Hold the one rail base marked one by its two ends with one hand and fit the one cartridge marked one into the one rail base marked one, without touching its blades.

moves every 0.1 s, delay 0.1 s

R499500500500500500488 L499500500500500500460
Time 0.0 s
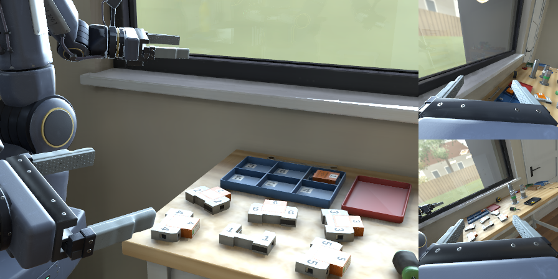C519 R475553377573508568564529429110e387485340 L486539531597510522521510403110e419478464

R503501506499500500500 L504502491500500502460
R509504514497499501500 L511506476501500505460
R514508523495499502500 L519510462501500508500
R518510528494499502500 L524514455501501511460
R520512532493498502500 L528516454502501513466e479507467
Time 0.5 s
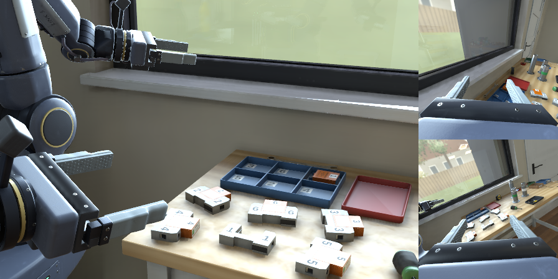C519 R480556386571514569564526428098e392485341 L494543517596519522520513403070e411479453

R521512532492498502500 L530517456502501514500e486507475
R521512534492498502500 L534519457502501516500e493504486
R520512533492498502500 L536520462502502516500e502500499
R520514533492497503500 L540522467502503517500e514496512
R520515533491497503500 L544524471502503518500e524493525
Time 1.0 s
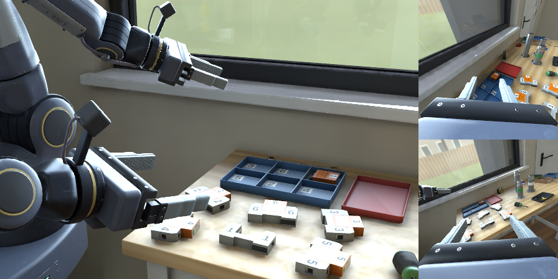C519 R491563402567526569567518428098e405487346 L511553497587544521512522403050e409480448

R520514532491497502500 L545523477502504518500e532491543
R519514531491497502500 L546524482501504519500e539493563
R518516531491496503500 L547525489501504520500e546500582
R517516529491496503500 L545525496501504519500
R517517529491495503500 L544524501501505519500
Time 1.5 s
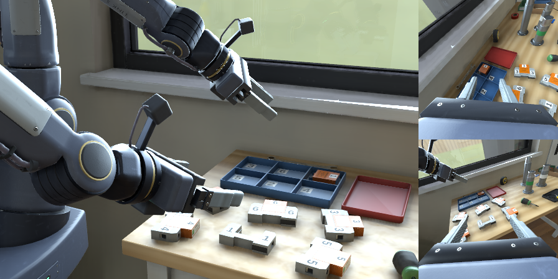C519 R502572418561540568571510430098e418490355 L535566489569570518498527404050e430480481

R517519529490495504500 L544525506500506520500e562542582
R517521528489494504500 L543527510500506521500
R516523528488493504500 L543530513500507523500
R515525525488492505500 L539531517500507523500
R512527523487491505500 L535532519499508524500
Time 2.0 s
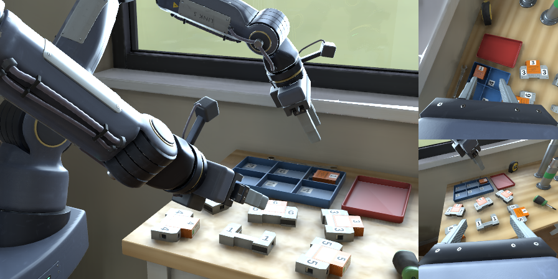C519 R511583433550558565578503438098e431497367 L558580494539591512477522405050e463505511

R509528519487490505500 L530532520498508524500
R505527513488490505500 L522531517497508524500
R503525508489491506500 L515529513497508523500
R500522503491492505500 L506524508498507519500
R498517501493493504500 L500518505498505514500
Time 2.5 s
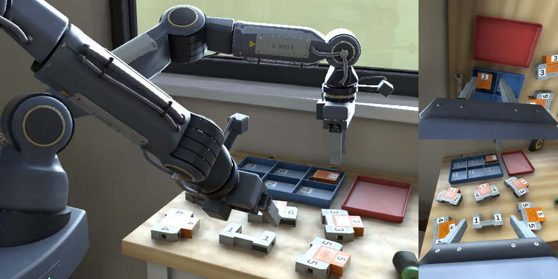C519 R515597439532574558587500452098e437503387 L569597501500600504458503409050e491534505

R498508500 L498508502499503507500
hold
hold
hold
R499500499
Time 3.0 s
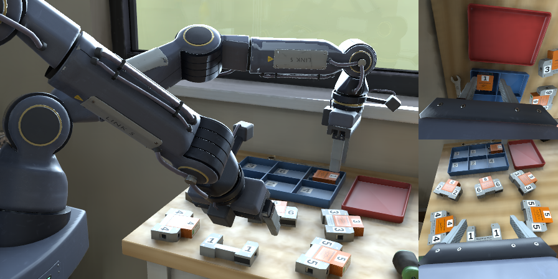C519 R514599440529577557589500454098e438505389 L569599502493600503455500411050e494538502

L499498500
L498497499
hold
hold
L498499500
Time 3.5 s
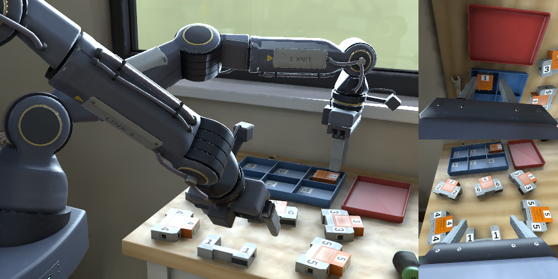C519 R515600440529577557589500454098e438505389 L569599502493600503455500411050e494537502

hold
R496499497 L499500501
R487499489 L500505504
R480500481500499500500 L500511506
R479505481500498500500 L499516505
R484512487500498500500 L498517503
R491519497500498500500 L498516501
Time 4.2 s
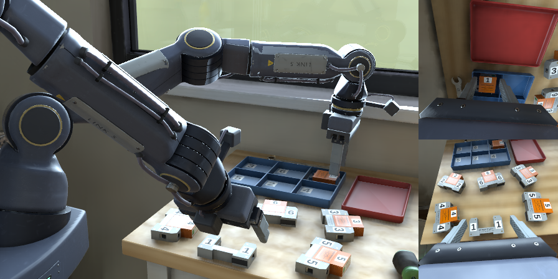C519 R508601433529577558590500455098e437502382 L569604504494600503455500411050e494541504

R498520503 L498512500
R501517506500499500500e511513506 L498508500
R501512504 L498505500
R500506502 L499502499
hold
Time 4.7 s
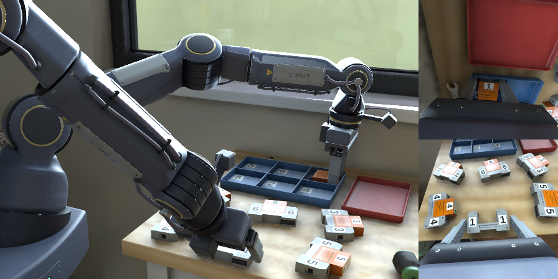C519 R507610435527577558590500457098e441507383 L569609504493600503455500411050e494543504

hold
R498499500500500500460 L498499500500500500460
R498499500500500500460 L498499500500500500460
R499499499500500500460 L498499500500500500460
R499499499
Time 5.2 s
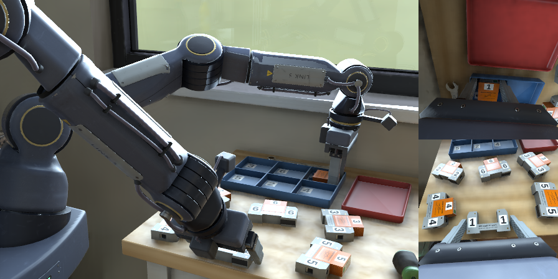C519 R507610435527577558590500457089e441507383 L569610504493600503455500411050e494543504

R499499499500500500490
R499499500500500500490 L499499499500500500490
R499499500500500500490 L499499499500500500490
L498499499500500500490
hold
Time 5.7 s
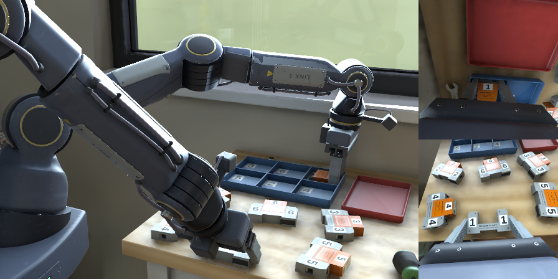C519 R507610435527577558590500457089e441507383 L569610504493600503455500411044e494543504

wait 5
R498498499
hold
hold
hold
R498493499 L499490500
R498487500 L498482499500498500500
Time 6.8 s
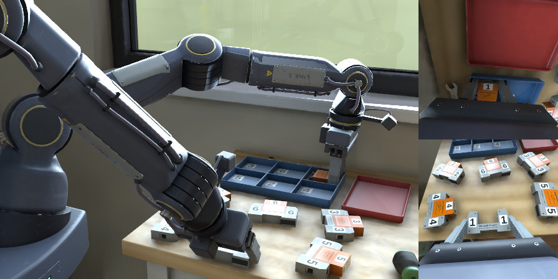C519 R507609435527577558590500457089e440506383 L569610504493600503455500411044e494542504

R500480502 L491474493500488499500
R502478506 L483474486500477500500
R506485510 L472481478500467500500
R508493514 L464490469500460500500
R506499510 L458496465500459500500
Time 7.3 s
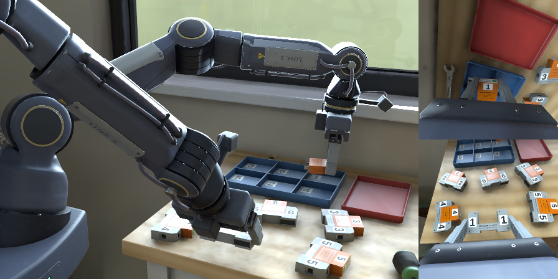C519 R509602437527577558590500457089e438504387 L561600498493600501489500401044e486529509

L456498463500460501500
L456499463499463501500
L457500463499464500500
L457501463500465500500
L459502462500467501500
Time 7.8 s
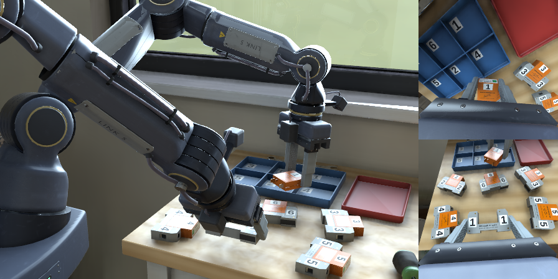C519 R510602439527577558590500457089e438504388 L540600479495600496554500416044e473513510

L462502463499469501500
L463503463499470500500
L469503467500476500500
L476503471500483500500
L484502477500491501500
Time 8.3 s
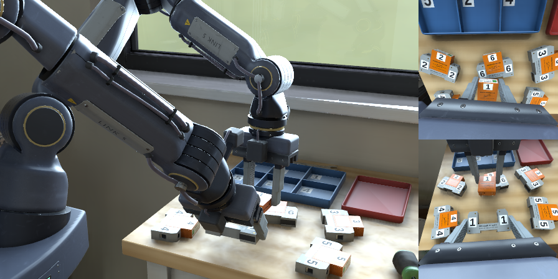C519 R510602439527577558590500457089e438504388 L522602462497600494587500451044e468503503

L489501483
L495500491
L497499496
hold
hold
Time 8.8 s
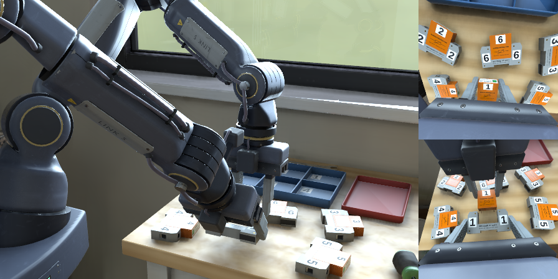C519 R510602439527577558590500457089e438505388 L518602456496600493590500456044e469502502

L499499499500500499500
L498499498
L497499497500501499500
L497499497
L497499496
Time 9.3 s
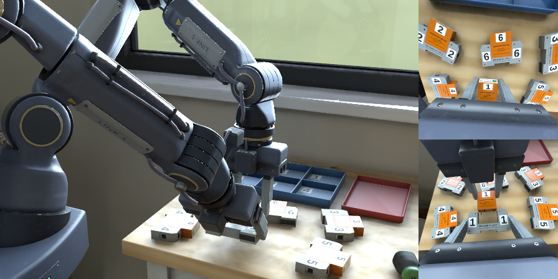C519 R510602439527577558590500457089e438504388 L518603455497600493589499455044e469502502

L497499495
L497499494
L496499493
L495499493
L495499493
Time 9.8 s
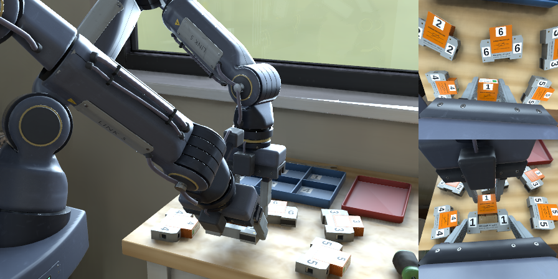C519 R510602439527577558590500457089e438505388 L517603452497600493589499455044e469502500

L497499495
hold
hold
hold
R499498500 L497499496
R500498501 L495499493499500500500
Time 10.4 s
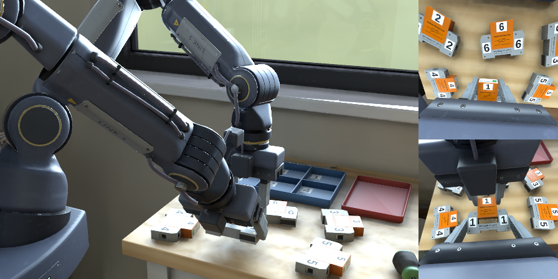C519 R510602439527577558590500457089e438505388 L516603450497600493589499455044e469502500

R500498503501500499500 L494499491
R501498504 L494499491499500501500
R502498506502500497500 L494499489498500502500
R503498508502500496500 L493499488498501504500
hold
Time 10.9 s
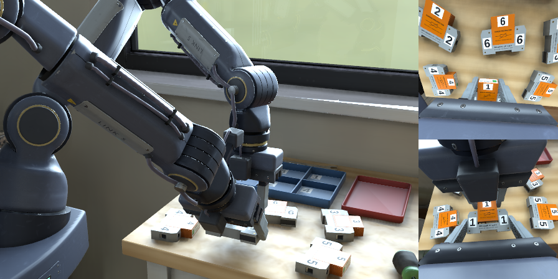C519 R511602439528577558590499457089e438504388 L515603448497600494590500456044e470502499

L492498489
R502497510502499500500 L492498489496500500500e501502504
R502497510503500502500 L492498489495501498500
L493499489
hold
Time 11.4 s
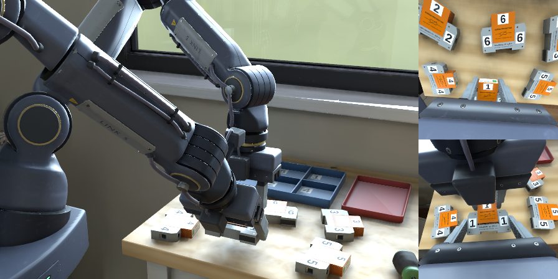C519 R510602439526577558590501457089e438505388 L515603448499600493590498456044e470502500

R503498509502500497500 L493499489498501503500
R503497509501500495500 L493498489499501505500
L492499489
hold
R502498510503500500500 L492499490496500500500
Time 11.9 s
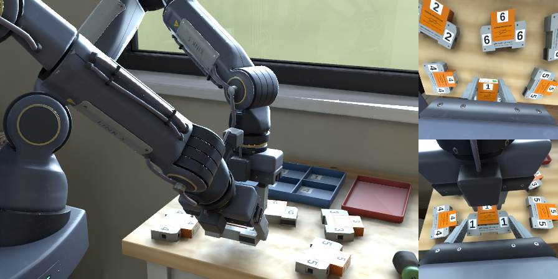C519 R511602439528577558590499457089e438504388 L515603447497600494590500456044e471502499

R502497510504500502500 L493499489496501498500
L493499489496501499500
L493499489
R503498509502500498500 L493499490497501502500
R503497509501500496500 L493499489498501504500
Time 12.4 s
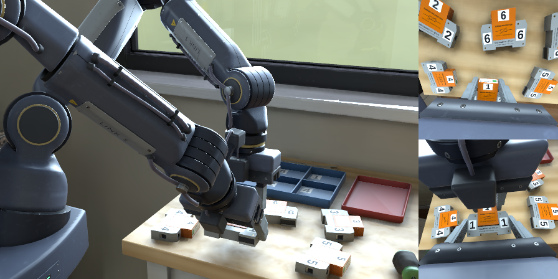C519 R511602439527577558590501457089e439505388 L514603446498600493590498456044e470502499

R503497509501500495500 L492499489498501505500
L492499490498501504500
R502498510
L493499491
hold
hold
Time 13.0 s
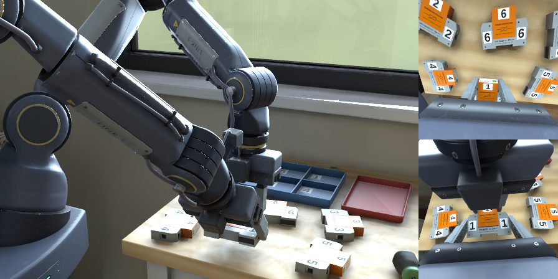C519 R511602439528576558590499457089e438504387 L514603446496600493590500456044e471502499

R502497509502500500500 L493498491497501500500
R502497509503500502500 L493498490496501498500
hold
hold
R502498509502500498500 L494499491497501502500
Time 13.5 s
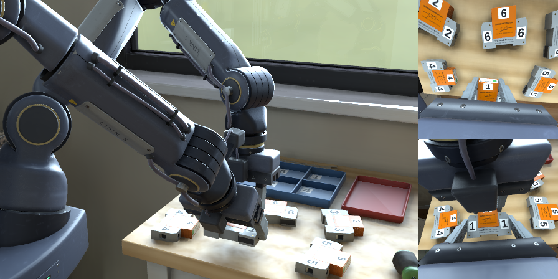C519 R511602439527577558590501457089e438505388 L514602446498600493590498456044e470502499

R502498509501500496500 L493499491498501504500
hold
L493499490498501503500
R502498509503500500500 L493499491497501501500
R502497509504500502500 L494499491496501499500
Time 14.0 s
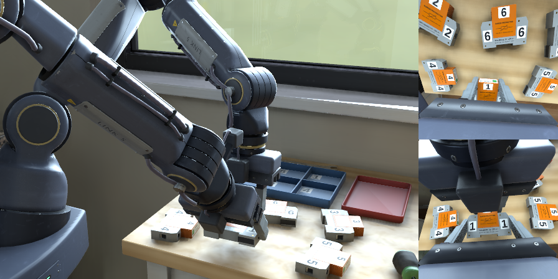C519 R511602439528577558590500457089e438504388 L514603445497600493590500456044e471502499

L494499490496501498500
hold
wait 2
R502497508502500499500 L494499491497501501500
R501498506501500498500 L494499492498501502500
R500498504500500498500 L495499495499501502500
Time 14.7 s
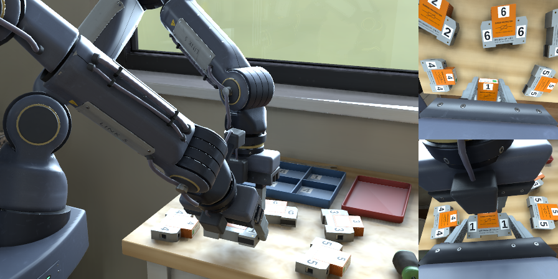C519 R511602439527577558590501457089e438505387 L514602445498600493590498456044e471502499

R499498502500500499500 L497499499500501501500
R498498501 L499499503501500501500
R498499499499500499500 L500500504
L500500504
L500500504501500500500
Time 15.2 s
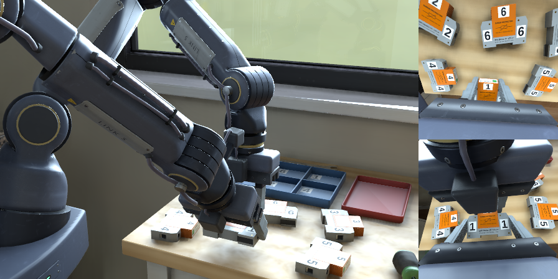C519 R510602439527577558590501457089e438504388 L514602445498600492590498456044e470502499

L500499503502500500500
hold
hold
R498498498 L499499501501500500500
R499498499500500500500 L498498500500500500513
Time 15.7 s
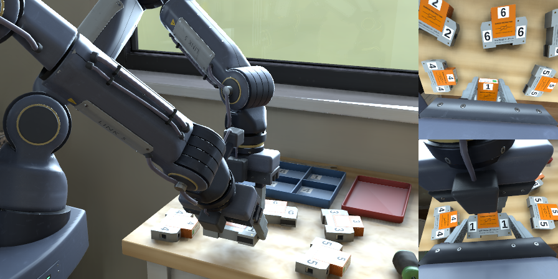C519 R510602440527577558590500457089e438504388 L514602446498600493590498456044e470501499

hold
R499498499
hold
hold
hold
R499500500 L500497501
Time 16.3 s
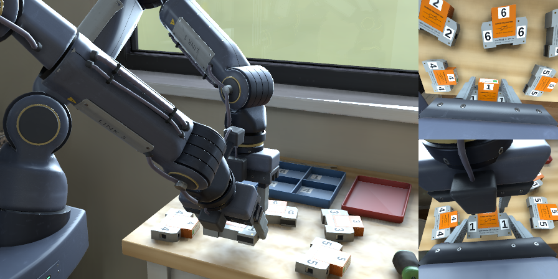C519 R511601439527577558590501457089e438504388 L513602446498600493590499455057e470501499

R501504502 L503489509
R502510504501500499500 L507479517500500500540
R501514503 L508470520500500500540
R499516501 L507466518500500500540
R499513499 L505468514500500500540
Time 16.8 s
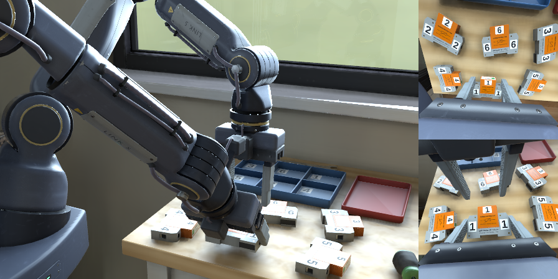C519 R511607441528576558590500457089e441508387 L517591453498600493590499456067e463497500

R499509499 L504474510500500500540
L502485505500500500528
hold
hold
hold
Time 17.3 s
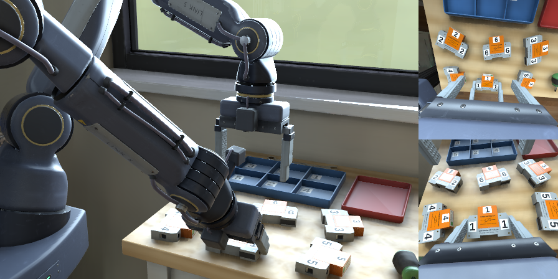C519 R512609441528576559590500457089e443509387 L518584456498600492590499456109e459495500

hold
R498499500
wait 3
R499499499500500500510
R499499499500500500509
hold
hold
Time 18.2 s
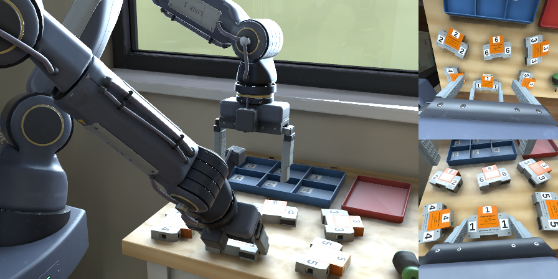C519 R511609441528576558590500457089e443509387 L518584456498600493590499456109e459495500

hold
hold
R498495498e497498503
R497487496
R495477493500500500512
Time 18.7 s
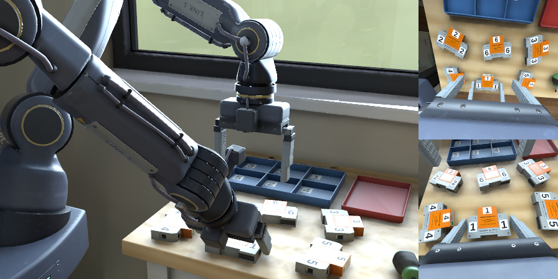C519 R511607440528576559590500457098e441508388 L518585456498600493590499456109e459495500

R494469490
R494467488
R494467488
R494470490
R495475492
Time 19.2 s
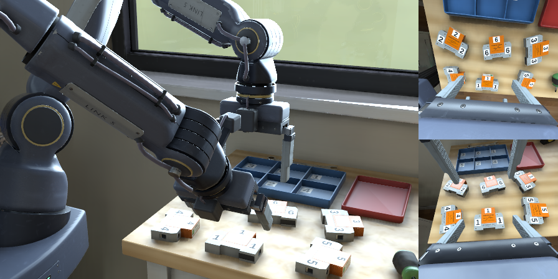C519 R509592435528576558590500456110e432498385 L518584456498600493590499456109e459495500

R496482494
R497491497
hold
hold
hold
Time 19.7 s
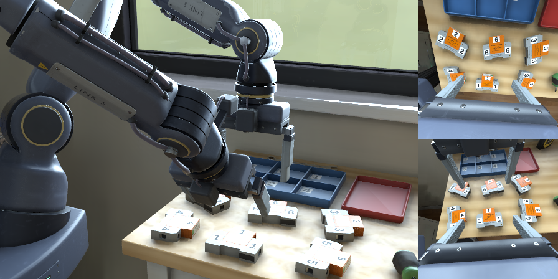C519 R508587433528576558590501457110e430496385 L518584456498600493590499456109e459495500

hold
hold
hold
hold
hold
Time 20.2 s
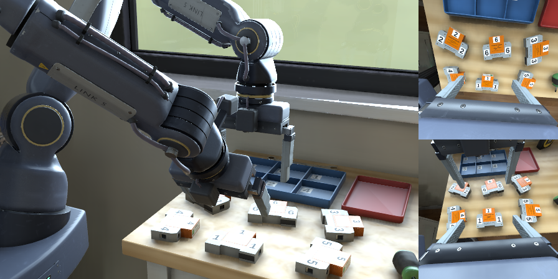C519 R508587433528576558590501457110e430496385 L518584456498600493590499456109e459495500

done
